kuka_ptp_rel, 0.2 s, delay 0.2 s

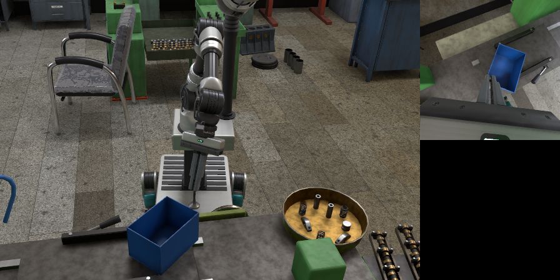R joints -21 19 -21 94 -6 47 -149, 603 -6 298, 37 -17 -91, -42 -91 0, 5. Torso joints 240. Camera 1751 -19 1218, -84 4 -54, 3 100 3

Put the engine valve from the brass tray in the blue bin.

PTP_REL {A1 0.70, A2 1.45, A3 -1.91, A4 -1.45, A5 1.00, A6 0.31, A7 -0.05}
GRIP(0.2)
